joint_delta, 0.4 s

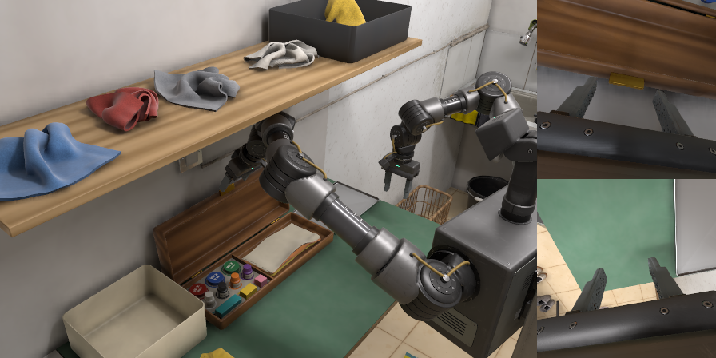R joints 122 26 -119 106 -69 23 65, 519 -217 161, 0 0 -100, 98 19 0, 60. L joints 119 21 -115 66 -69 4 -35, 747 278 274, 53 10 -84, -17 99 1, 80. Torso joints 666. Base. Camera -331 991 1060, 67 -53 -52, -62 -79 0

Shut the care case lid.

L494494498484503499502500 B500500500
